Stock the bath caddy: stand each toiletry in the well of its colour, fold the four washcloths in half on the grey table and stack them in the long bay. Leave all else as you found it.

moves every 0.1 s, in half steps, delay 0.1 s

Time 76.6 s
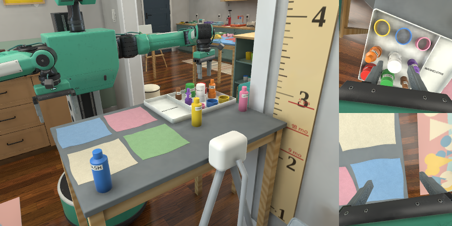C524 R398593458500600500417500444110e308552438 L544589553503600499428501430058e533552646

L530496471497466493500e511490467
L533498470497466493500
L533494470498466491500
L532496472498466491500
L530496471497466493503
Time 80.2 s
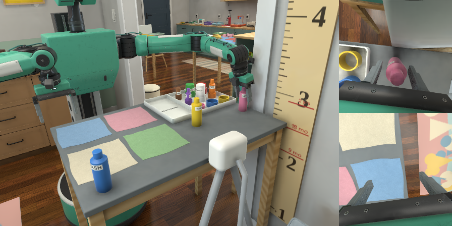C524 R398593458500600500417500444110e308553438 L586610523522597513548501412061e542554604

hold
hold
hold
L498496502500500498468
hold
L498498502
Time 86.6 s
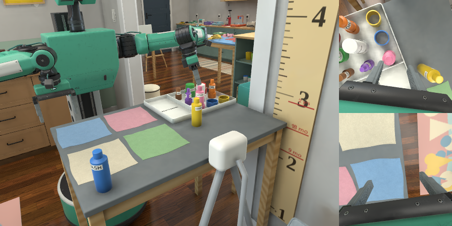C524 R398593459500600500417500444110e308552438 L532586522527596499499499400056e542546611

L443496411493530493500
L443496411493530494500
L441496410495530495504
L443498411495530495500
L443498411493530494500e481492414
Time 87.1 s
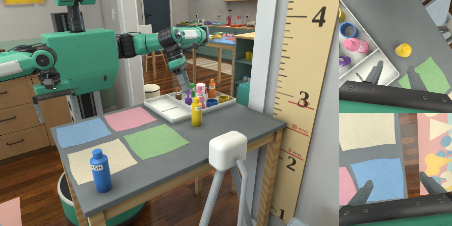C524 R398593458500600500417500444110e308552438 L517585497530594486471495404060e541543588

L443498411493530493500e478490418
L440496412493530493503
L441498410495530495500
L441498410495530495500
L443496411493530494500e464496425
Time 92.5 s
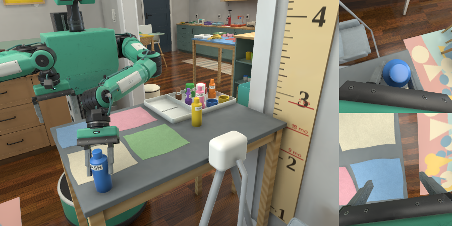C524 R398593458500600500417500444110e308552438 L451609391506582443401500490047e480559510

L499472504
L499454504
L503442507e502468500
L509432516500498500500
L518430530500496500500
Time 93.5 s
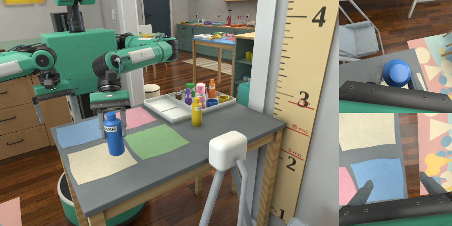C524 R398593458500600500417500444110e309552438 L462587408510582443402500483047e498546520

L557474589502490500500e569482561
L557474589500490500500
L558474587500488500500
L560474588502488500500
L559474590502488500500
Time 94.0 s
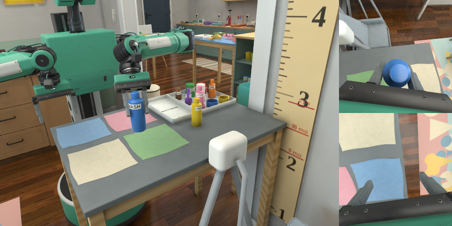C524 R398593458500600500417500444110e308553438 L479580433516582445404500471047e520541542

L557474589500488500500e550488573
L558476587500488500500e546484577
L560480588502490500500
L561484590502490500500
L562484588500488500500
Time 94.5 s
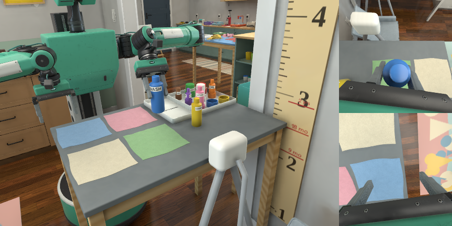C524 R398593458500600500417500444110e308553438 L493575453521582447407500463047e531538559

L562486588500488500500e533498588
L562488588500488500500
L562492588500488500500
L564494588502488500500
L564496588502488500500
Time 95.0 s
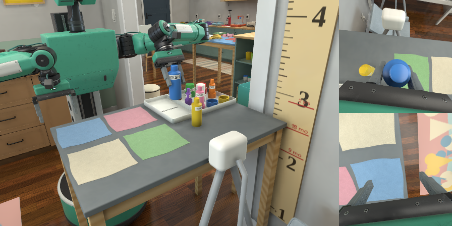C524 R398593458500600500417500444110e308552438 L509572477527582449412500453047e539539583

L562496588500488500500e511512596
L562498588500488500500e505512595
L562498586500488500500e501512596
L562498586500490500500e495514595
L562498586500490500500e490516592
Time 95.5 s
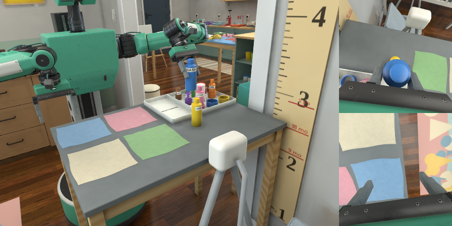C524 R398593458500600500417500444110e308552438 L528572502532582452418500443047e541543615

L562498586502488500500e486516587
L560498586502488500500
L560496586500488500500
L560500586500488500500
L559504583500490498500
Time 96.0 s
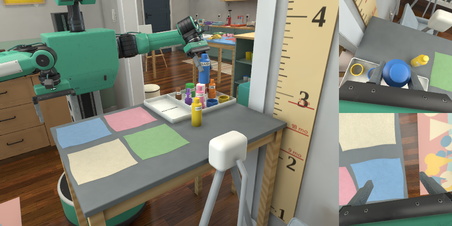C524 R398593458500600500417500444110e308552438 L543572522536582456423499436047e537547635

L549520569500492498500
L536538552500492500500
L520554533
L507556516
L501556504
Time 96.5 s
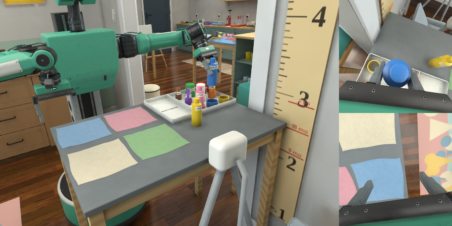C524 R398593458500600500417500444110e308552438 L554582537539582458427500431047e530552651

L498556502
L496552501
L496546501
L498534502
L498524502
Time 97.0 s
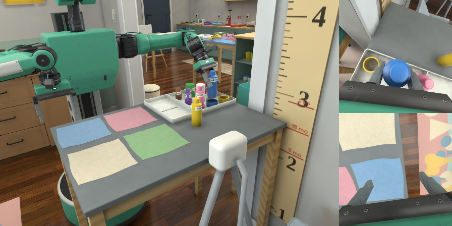C524 R398593458500600500417500444110e308552438 L554597537539582458427500431047e529553653

L498510502
hold
hold
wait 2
L496496497
hold
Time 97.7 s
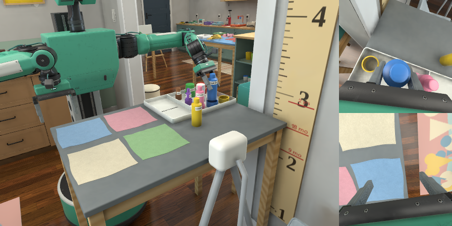C524 R398593458500600500417500444110e308552438 L554599537539582458427500431047e529554653

L496496499
hold
hold
L500504500
L500512498
L500516498
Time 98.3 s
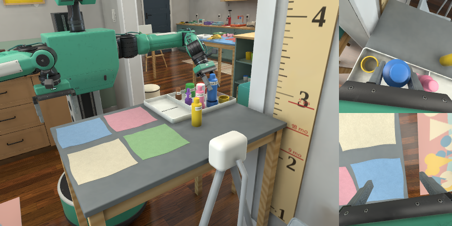C524 R398593458500600500417500444110e308552438 L554601536539582458427500431047e529554652

L498518500
L498518502
L496518501
L498518502
L498514502
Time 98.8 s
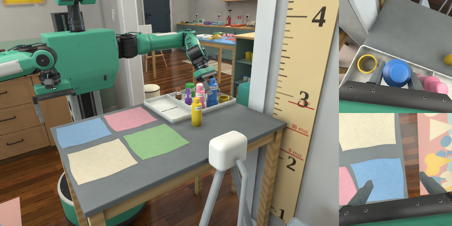C524 R398593458500600500417500444110e308552438 L554606536539582458427499431047e529554652

L498506502
hold
hold
L498498500500500500514
hold
hold
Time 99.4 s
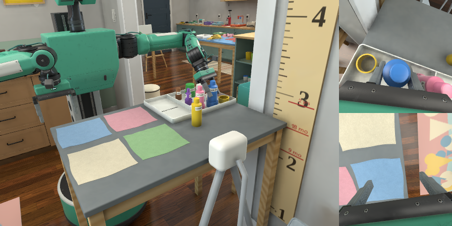C524 R398593458500600500417500444110e308552438 L554608536539582458427500431053e529554652

hold
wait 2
L498486502
L498472502
L498456502
L498446502
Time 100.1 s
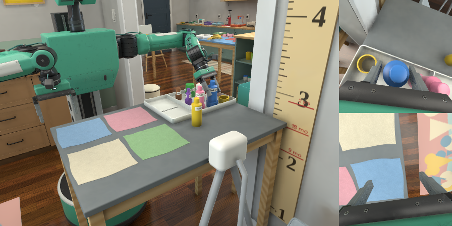C524 R398593458500600500417500444110e308552438 L554605536539582458427499431061e529554652

L498436500
L498432500
L495430493502500500500
L489434483504502501500
L475452460507504506500
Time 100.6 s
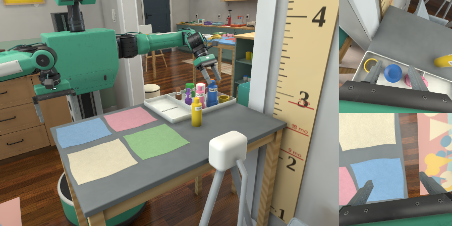C524 R398593459500600500417500444110e308552438 L553587535539582459427500431061e531552649

L463474439512506511503
L458490424516506511500e537468397
L455496421516508511500
L454496423516508511500
L452502423518508514500
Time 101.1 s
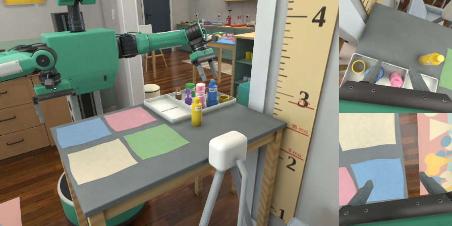C524 R398593458500600500417500444110e309552438 L545582519530589466424501435064e538547630

L455500421516508513500
L454500423516508513503
L454502425516508513500
L455508428514508511500e495486395
L465526442511508508500e494496421
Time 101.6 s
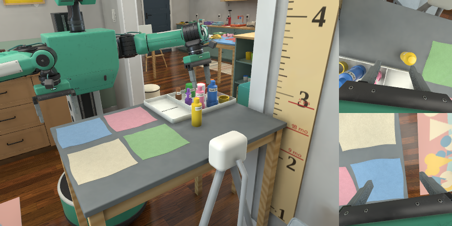C524 R398593458500600500417500444110e308552438 L533583499516597480419501441067e542543601

L477542461507506507500e495510446
L488554481503502505500e498518471
L495558495
L498558502
L499556504
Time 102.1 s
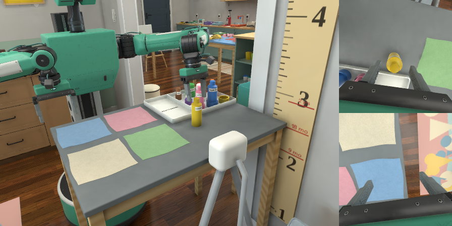C524 R398593458500600500417500444110e308552438 L528597489509598485417500445067e541547589

L500548502500500500500
L500540502
L498530502
L498522502
L500510502
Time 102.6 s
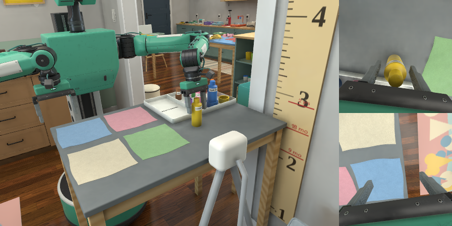C524 R398593458500600500417500444110e308552438 L528608489509599486417500444067e541551589

hold
hold
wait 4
L500500502
hold
hold
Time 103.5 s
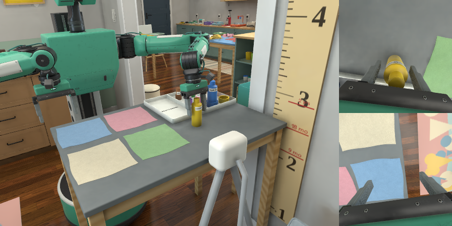C524 R398593458500600500417500444110e308552438 L528610489509598485417500444067e541552589

hold
L498498502500500500466
hold
hold
hold
hold
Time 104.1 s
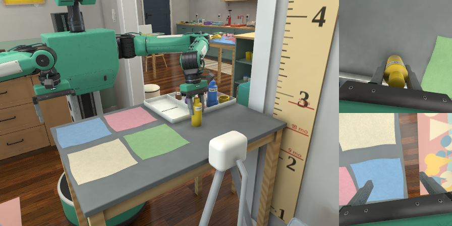C524 R398593458500600500417500444110e308552438 L528610489509599486417500444043e541552589

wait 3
L500486502
L500472502
L498456502
L498442502e498472498
L498430500
L500422502
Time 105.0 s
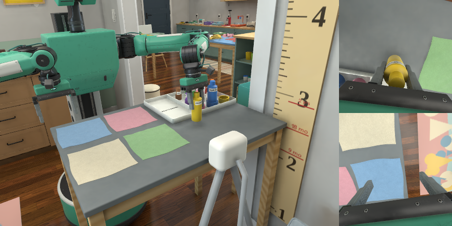C524 R398593458500600500417500444110e308552438 L528602489509598485417500445043e541548589

L498420502
L500420502
L505420507
L511422518
L521432537e500476529
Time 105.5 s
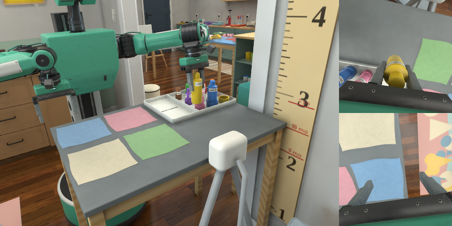C524 R398593458500600500417500444110e308552438 L528581489509599486417500445043e540541588

L534448554e503482547
L545468568
L550484577
L551494580
L553496580
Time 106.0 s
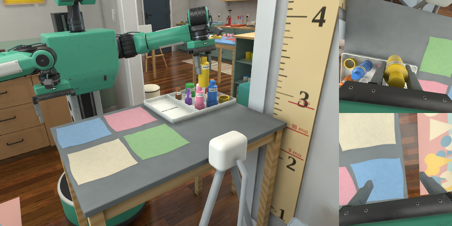C524 R398593458500600500417500444110e308552438 L538570504509598485417500445043e541538602

L553498580
L551498580
L551498580e490510567
L551498580e489510565
L551496580e488514559
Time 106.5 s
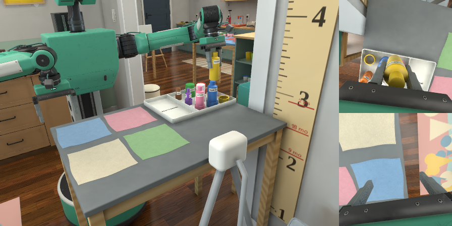C524 R398593458500600500417500444110e308552438 L553570525509598485417500445043e540543622

L551498580e487516554
L550506575e483514556
Re500496500 L543518568
L529534547
L515548526
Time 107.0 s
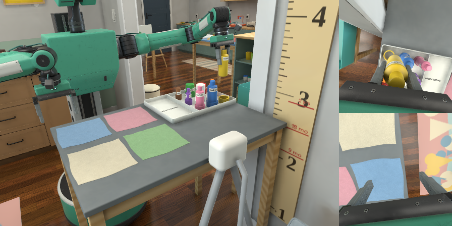C524 R398594459500600500417500444110e308552438 L566572545509598485417499445043e535547638

L504556509
L498556502
L496556501
L498554502
L498552502
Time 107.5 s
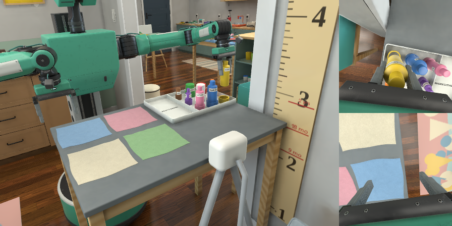C524 R398593458500600500417500444110e308551438 L569587549509599486417500445043e534551643

L496548501
L496536501
L498522500
L498508500
hold
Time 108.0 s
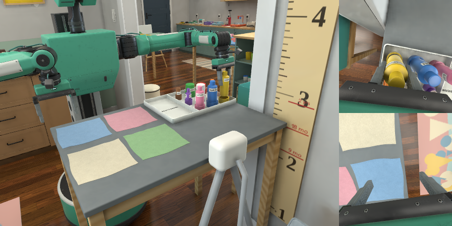C524 R398593458500600500417500444110e308551438 L569599549509599486417500444043e533553645

hold
hold
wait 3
L496504501
L496512501
L498516502
